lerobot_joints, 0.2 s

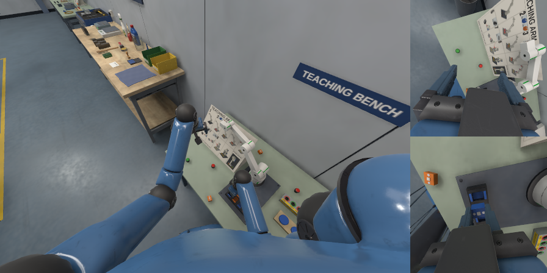R joints 3 -19 109 0 -91 -32, 314 -229 881, 0 0 -100, 48 -88 0, 29. L joints -29 30 100 0 -109 29, 568 -56 1163, 30 -17 -94, -3 -99 17, 94. Torso joints 830. Base. Camera 103 -14 1748, 59 -11 -80, -19 -98 0
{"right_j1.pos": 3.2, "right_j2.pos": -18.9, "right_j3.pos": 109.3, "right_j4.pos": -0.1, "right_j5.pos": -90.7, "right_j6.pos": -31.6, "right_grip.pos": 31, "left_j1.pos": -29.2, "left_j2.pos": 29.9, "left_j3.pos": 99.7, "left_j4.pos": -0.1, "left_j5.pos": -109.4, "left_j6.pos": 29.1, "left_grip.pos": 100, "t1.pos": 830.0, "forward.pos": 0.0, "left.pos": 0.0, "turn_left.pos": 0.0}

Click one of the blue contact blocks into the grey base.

{"right_j1.pos": 3.2, "right_j2.pos": -18.9, "right_j3.pos": 109.4, "right_j4.pos": -0.1, "right_j5.pos": -90.7, "right_j6.pos": -31.6, "right_grip.pos": 1, "left_j1.pos": -29.2, "left_j2.pos": 29.8, "left_j3.pos": 99.9, "left_j4.pos": -0.1, "left_j5.pos": -109.4, "left_j6.pos": 29.1, "left_grip.pos": 100, "t1.pos": 830.1, "forward.pos": 0.1, "left.pos": -0.1, "turn_left.pos": 0.0}
